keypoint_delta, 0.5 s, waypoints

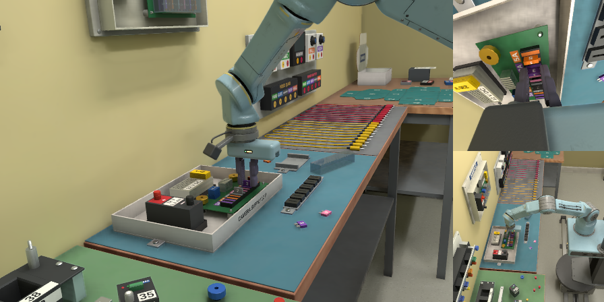R 20 303 849, 0 100 0, 88 0 -48, 17. Base. Camera 342, -2 27 96, 100 6 0

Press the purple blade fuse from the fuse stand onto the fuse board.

R500500500491500505509500495
